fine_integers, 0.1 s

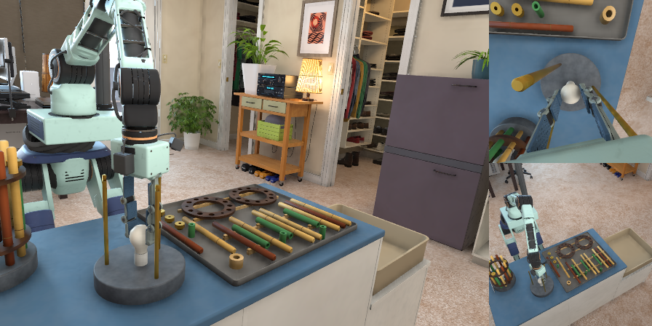R 628 -65 810, 0 1 -100, 95 32 0, 43. Base. Camera 1232 -363 1131, -71 66 -25, 67 74 7
62849,-6508,81004,-18236,-25482,-180,4295,0,0,0

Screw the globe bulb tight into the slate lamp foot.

62914,-6565,81057,-20141,-24099,-163,3662,-14,-11,-2
